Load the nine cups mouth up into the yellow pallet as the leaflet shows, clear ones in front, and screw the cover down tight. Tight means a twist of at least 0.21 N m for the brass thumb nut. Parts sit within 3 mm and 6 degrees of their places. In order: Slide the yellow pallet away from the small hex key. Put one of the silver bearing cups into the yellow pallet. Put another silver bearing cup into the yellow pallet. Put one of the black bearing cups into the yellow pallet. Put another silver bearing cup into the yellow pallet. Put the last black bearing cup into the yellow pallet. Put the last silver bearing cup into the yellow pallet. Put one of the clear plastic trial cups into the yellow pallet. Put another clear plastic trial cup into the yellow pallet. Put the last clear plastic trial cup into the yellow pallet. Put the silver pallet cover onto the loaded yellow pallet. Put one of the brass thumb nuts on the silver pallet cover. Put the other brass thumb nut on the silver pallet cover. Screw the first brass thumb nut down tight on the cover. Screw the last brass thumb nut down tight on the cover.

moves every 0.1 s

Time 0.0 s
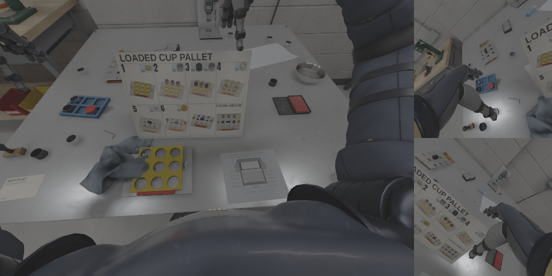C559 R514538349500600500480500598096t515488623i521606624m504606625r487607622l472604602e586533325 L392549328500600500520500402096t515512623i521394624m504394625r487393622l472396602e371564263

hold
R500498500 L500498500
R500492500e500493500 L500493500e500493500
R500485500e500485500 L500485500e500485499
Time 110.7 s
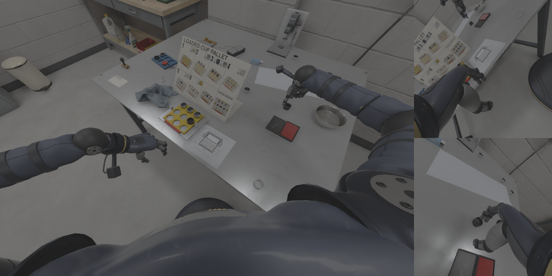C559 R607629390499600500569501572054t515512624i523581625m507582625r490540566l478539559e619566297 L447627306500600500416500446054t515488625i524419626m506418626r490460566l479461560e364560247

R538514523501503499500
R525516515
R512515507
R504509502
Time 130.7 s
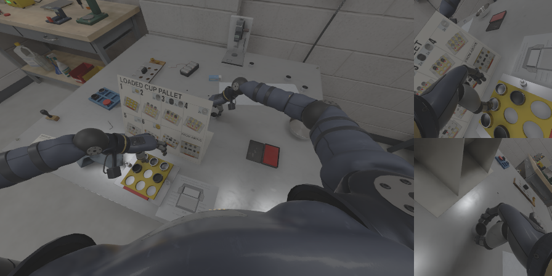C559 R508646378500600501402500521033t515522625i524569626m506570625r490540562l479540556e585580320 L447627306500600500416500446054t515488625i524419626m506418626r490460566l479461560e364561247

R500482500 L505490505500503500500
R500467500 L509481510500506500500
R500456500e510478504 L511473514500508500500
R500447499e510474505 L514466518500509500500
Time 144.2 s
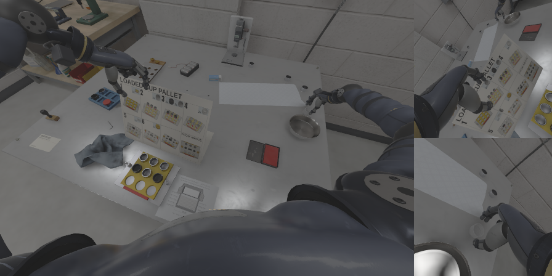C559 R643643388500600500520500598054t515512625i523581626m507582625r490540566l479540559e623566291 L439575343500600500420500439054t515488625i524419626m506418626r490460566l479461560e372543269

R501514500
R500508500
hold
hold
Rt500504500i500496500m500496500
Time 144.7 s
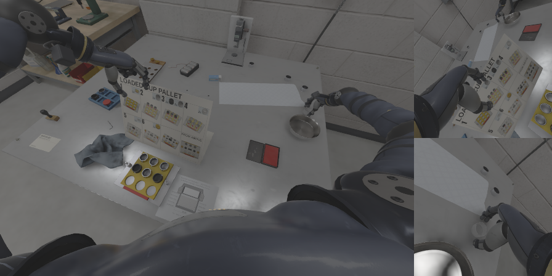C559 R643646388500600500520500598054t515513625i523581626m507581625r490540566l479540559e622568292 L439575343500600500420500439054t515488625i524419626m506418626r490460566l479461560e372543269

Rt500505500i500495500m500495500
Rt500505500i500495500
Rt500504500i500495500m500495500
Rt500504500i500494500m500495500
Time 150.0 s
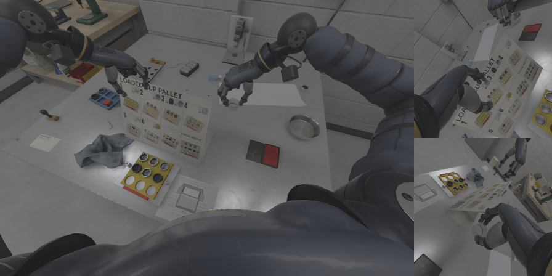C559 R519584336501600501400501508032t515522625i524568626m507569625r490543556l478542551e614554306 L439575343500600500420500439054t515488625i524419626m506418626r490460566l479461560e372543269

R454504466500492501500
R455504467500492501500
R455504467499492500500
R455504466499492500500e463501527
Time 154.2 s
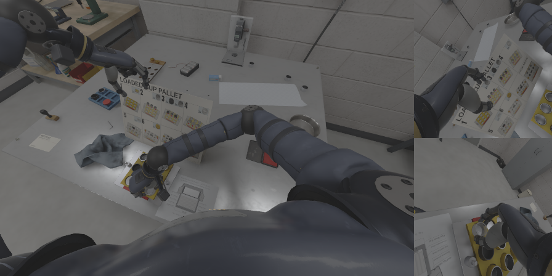C559 R442643277501600499408500462032t516522625i524568625m507569625r490543556l478542551e535587321 L439575343500600500420500439054t515488625i524419626m506418626r490460566l479461560e372543269

Rt500499500i500501500m500501500
Rt500498500i500502500m500502500
Rt500497500i500503500m500503500
Rt500496500i500504500m500504500
Ri500506500m500505500r500498504l500498504
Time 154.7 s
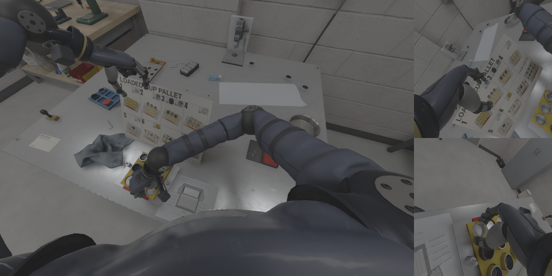C559 R442644277500600500408500462039t516518625i524572626m507573625r490543556l478542551e535587321 L439575343500600500420500439054t515488625i524419626m506418626r490460566l479461560e372543269

Rr500499504l500499503
Rr500498507l501498506
Rt500500499m499501500l501500503
Rr500500503l500500503
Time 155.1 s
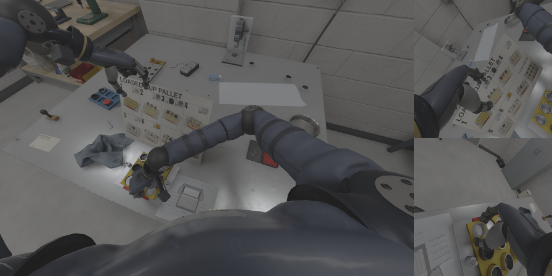C559 R442644277500600500408500462045t516516625i524576626m507576625r490541562l478540556e535587321 L439575343500600500420500439054t515488625i524419626m506418626r490460566l479461560e372543269

Rr500500502l500500502
Rt499500500r500500502
hold
Rr500500501l501500501
R500499500t500503500i499497499m500497500r500500501
R500492500t500504500m500499500
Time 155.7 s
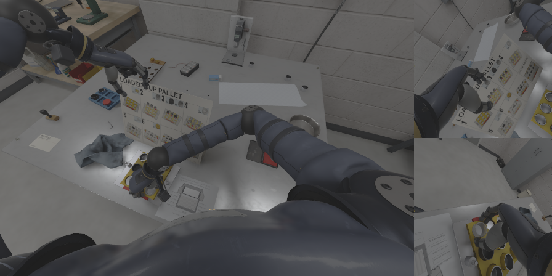C559 R442643277500600500408500462042t515518624i524575625m506575625r490540566l479540559e535587321 L439575343500600500420500439054t515488625i524419626m506418626r490460566l479461560e372543269

R500483501t500503500i500498500m500498500
R501472501t500503500i500498500
R501465500t500499500i500501500m500501500
R500468500t500504500i500498500m500498500r500500499
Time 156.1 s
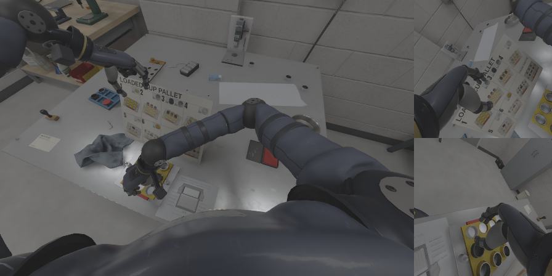C559 R442631277500600501408500462039t515520624i524574625m506575625r490540566l479540559e535582323 L439575343500600500420500439054t515488625i524419626m506418626r490460566l479461560e372543269

R500478499t500499500i500501500m500499500r499500500e497486505
R500489499m500499500e498491503
Ri500501500
hold
Rr501500500
hold
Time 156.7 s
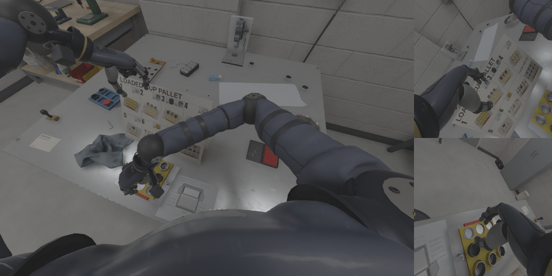C559 R442627277500600500408500462039t515519624i524574625m506573625r490540566l479540559e534578325 L439575343500600500420500439054t515488625i524419626m506418626r490460566l479461560e372543269

B495500497
B486500491
B475500483
B465501477
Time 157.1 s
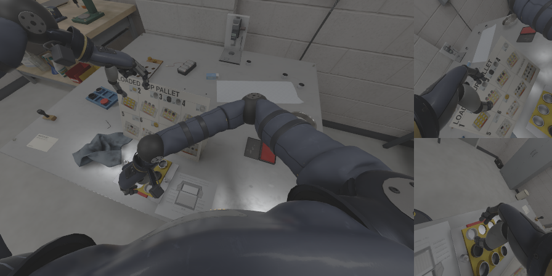C559 R442627277500600500408500462039t515519624i524574625m506573625r490540566l479540559e535578324 L439575343500600499420500439054t515488625i524419626m506418626r490460566l479461560e372543267

L503498497 B456501471
B448502467
B442502462
B437502459
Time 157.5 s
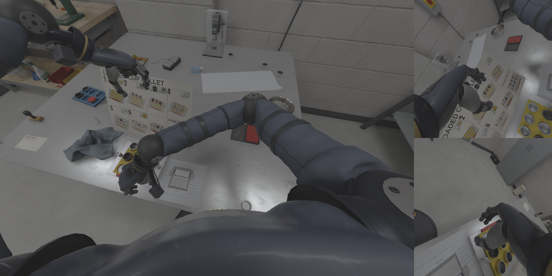C559 R442627277500600500408500462039t515519624i524574625m506573625r490540566l479540559e534578324 L439575343500600500420500440054t515488625i524419626m506418626r490460566l479461560e372543268

R501499499 B433503457
B431503455
B431503456
B432503458
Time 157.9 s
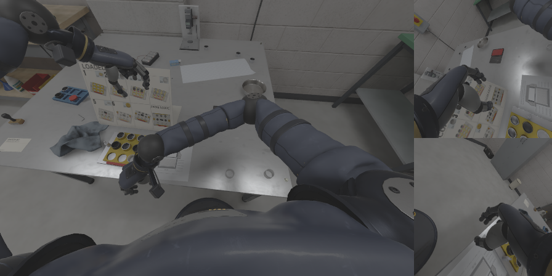C559 R442627277500600500408500462039t515519624i524574625m506573625r490540566l479540559e534578325 L439575343500600500420499439054t515488625i524419626m506418626r490460566l479461560e372543269

B435503459
B440502462
B447502466
R499501501 B454502470
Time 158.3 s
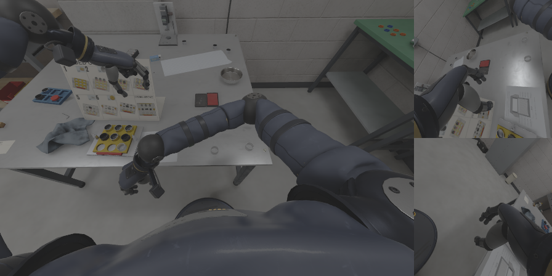C559 R442627278500600501408500462039t515519624i524574625m506573625r490540566l479540559e534578325 L439575343500600500420500439054t515488625i524419626m506418626r490460566l479461560e372543269

B462501476
B471501484
L498500501 B481500489
hold
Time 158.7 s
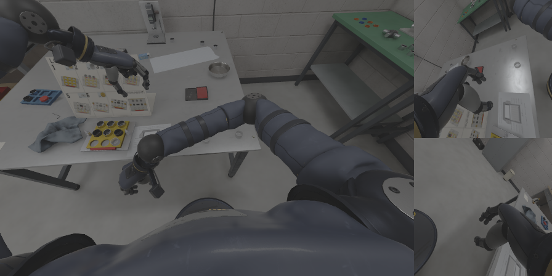C559 R442627278500600501408500462039t515519624i524574625m506573625r490540566l479540559e534578325 L439575343500600500420500439054t515488625i524419626m506418626r490460566l479461560e372543269

hold
hold
L500501501
hold
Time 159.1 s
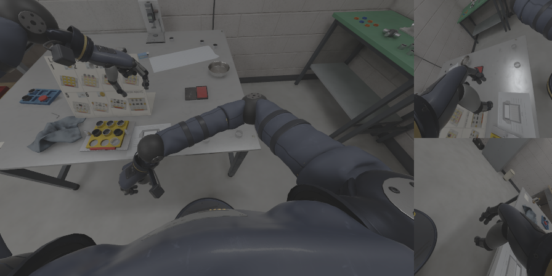C559 R442627277500600500408500462039t515519624i524574625m506573625r490540566l479540559e534578324 L439575343500600500420500439054t515488625i524419626m506418626r490460566l479461560e372543268

hold
hold
hold
hold
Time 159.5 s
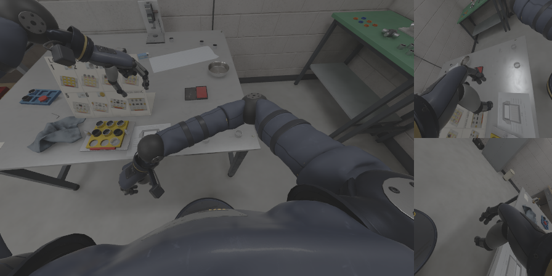C559 R442627277500600500408500462039t515519624i524574625m506573625r490540566l479540559e534578325 L439575343500600500420500439054t515488625i524419626m506418626r490460566l479461560e372543268

hold
L506505499500502500500
L513511499500504500500
L523520499500507500500
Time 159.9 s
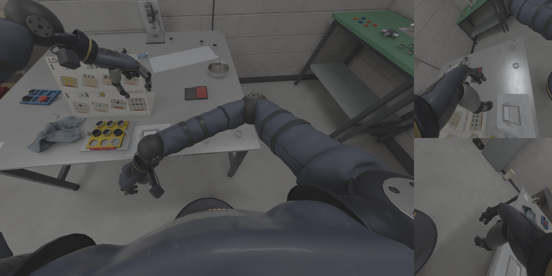C559 R442627277500600500408500462039t515519624i524574625m506573625r490540566l479540559e534578325 L442577343500600500419500442054t515488625i524419626m506418626r490460566l479461560e373544270

L531527498500510500500
L537533497500512500500
L539535497500513500500
L540536498500514500500e519516523
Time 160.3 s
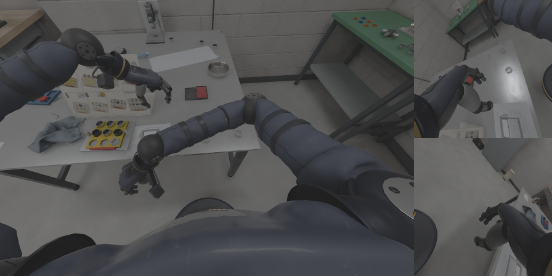C559 R442627277500600500408500462039t515519624i524574625m506573625r490540566l479540559e534578325 L456590342499600500410499456054t515488625i524419626m506418626r490460566l479461560e378550278

L540536498500514500500e521515523
L540536497500513500500e524518523
L540536497500513499500e525518522
L540536497501513499500e527519521
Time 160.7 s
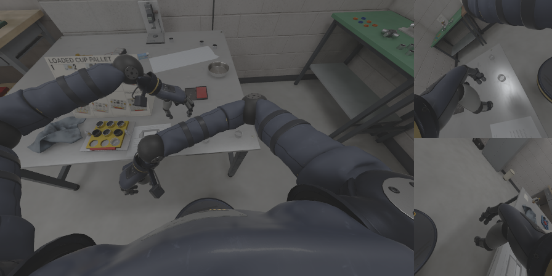C559 R442627277500600500408500462039t515519624i524574625m506573625r490540566l479540559e534578325 L474606341500600499403499475054t515488625i524419626m506418626r490460566l479461560e388557288

L539537497501513500500
L538538497500513500500
L536539498500512500500
L531539498501510500500
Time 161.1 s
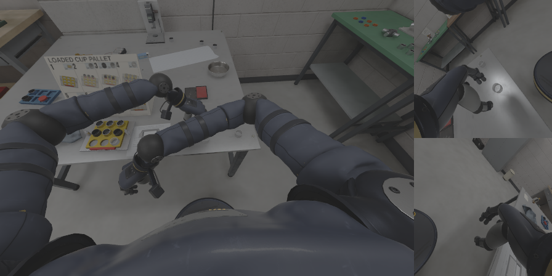C559 R442627277500600500408500462039t515519624i524574625m506573625r490540566l479540559e534578325 L490622340499600499400499494054t515488625i524419626m506418626r490460566l479461560e402567296

L525536498501508499500
L515528498500506499500
L507519499
L502509500e504501501
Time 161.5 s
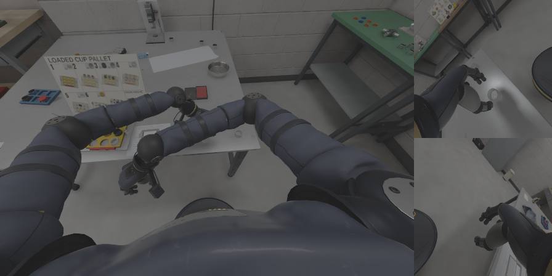C559 R442627277500600500408500462039t515519624i524574625m506573625r490540566l479540559e534578325 L497634339500600499400500503054t515488625i524419626m506418626r490460566l479461560e410575298

hold
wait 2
L500500500
hold
L500503500
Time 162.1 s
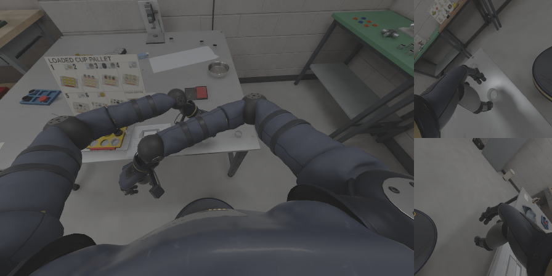C559 R442627277500600500408500462039t515519624i524574625m506573625r490540566l479540559e534578325 L497636340500600500400500503054t515488625i524419626m506418626r490460566l479461560e410574298

L499509500501500500500
L499515500
L498519500
L499520500
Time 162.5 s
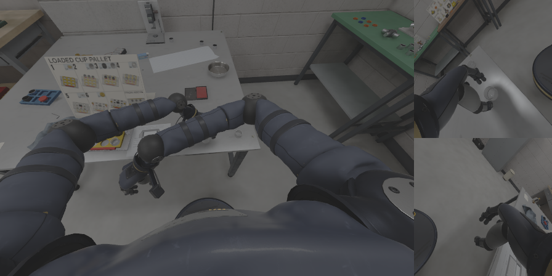C559 R442627277500600500408500462039t515519624i524574625m506573625r490540566l479540559e534578325 L497642340500600500400500503054t515488625i524419626m506418626r490460566l479461560e411578297

L500518500
L500511501
L500505500
hold
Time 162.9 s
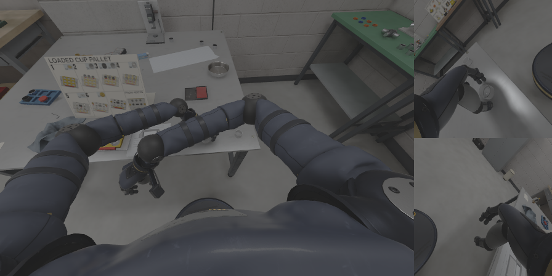C559 R442627277500600500408500462039t515519624i524574625m506573625r490540566l479540559e534578325 L497647340500600500400500503054t515488625i524419626m506418626r490460566l479461560e412581297

hold
Lt500494500i500505500m500505500
hold
Lt500494500i500505500m500506500
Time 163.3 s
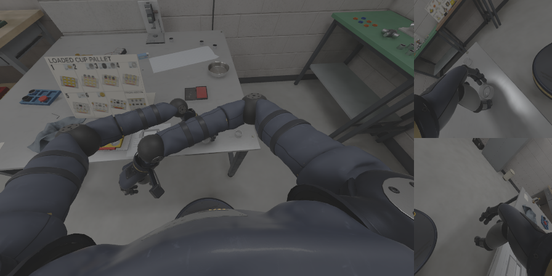C559 R442627277500600500408500462039t515519624i524574625m506573625r490540566l479540559e534578325 L497647340500600500400500503045t515483625i524423626m506423626r490460566l479461560e412581297

Lt500495500i500506500m500506500
Lt500496500i500506500m500506500
Lt500496500i500506500m500506500
Lt500495500i500506500m500506500
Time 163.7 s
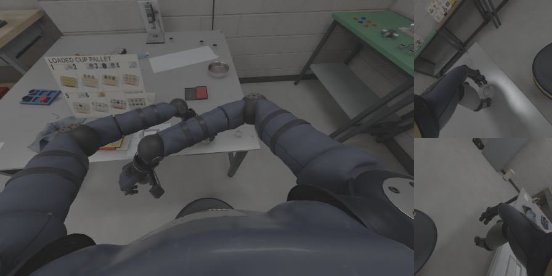C559 R442627277500600500408500462039t515519624i524574625m506573625r490540566l479540559e534578325 L497647340500600500400500503035t515479625i524430626m506430626r490460566l479461560e412581297

Lt500500499i500506500m500506500
Lt500496499i499502499m500502499
Lt500491498i499502499m500502498r500500499l500500499
Lt501485497i499503499m500503498r500500497l500500497
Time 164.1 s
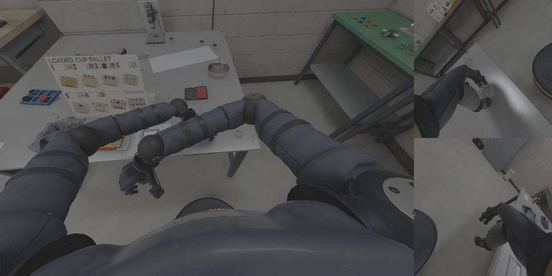C559 R442627277500600500408500462039t515519624i524574625m506573625r490540566l479540559e534578325 L497647340500600500400500503033t515479624i524431625m506431625r490460566l479461560e412581297

Li499505499m500505498
Lt501488498m500506498r500500497l501500497
Lr500500497l501499498
Ll501499498
Lr500500497l500500498
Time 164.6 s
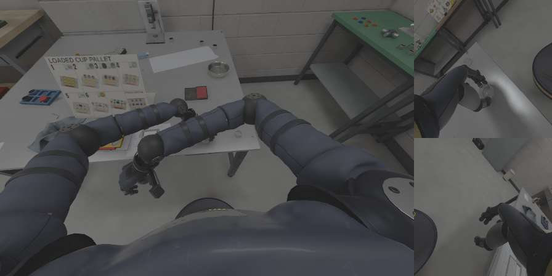C559 R442627277500600500408500462039t515519624i524574625m506573625r490540566l479540559e534578325 L497647340500600500400500503032t515477624i524431626m506431625r490460561l479460556e412581297

hold
L500496500i500506499r500499497l500500498
L500490500
L499479500
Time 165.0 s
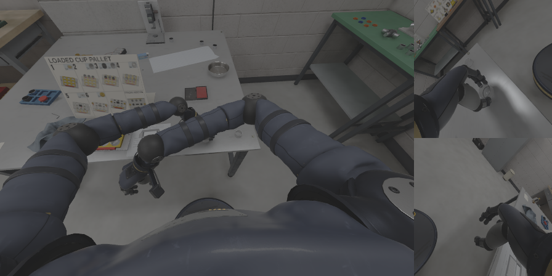C559 R442627277500600500408500462039t515519624i524574625m506573625r490540566l479540559e534578325 L497644340500600501400500503032t515477624i524431626m506431625r490459558l479460553e412580297

L497466499r500499498l500499498e491480505
L487463499500497500500
L470469498500494500500
L455479498499491500500r499498499
